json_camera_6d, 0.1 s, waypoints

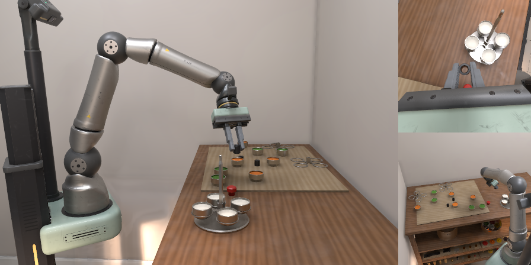R 112 42 962, 15 91 -39, -98 7 -21, 20. Base. Camera 406, -3 -98 -19
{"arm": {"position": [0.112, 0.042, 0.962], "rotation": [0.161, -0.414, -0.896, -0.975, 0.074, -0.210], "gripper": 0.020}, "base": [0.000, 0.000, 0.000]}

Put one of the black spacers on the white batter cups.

{"arm": {"position": [0.061, 0.026, 0.879], "rotation": [0.164, -0.412, -0.896, -0.976, 0.066, -0.208], "gripper": 0.012}, "base": [0.000, 0.000, 0.000]}
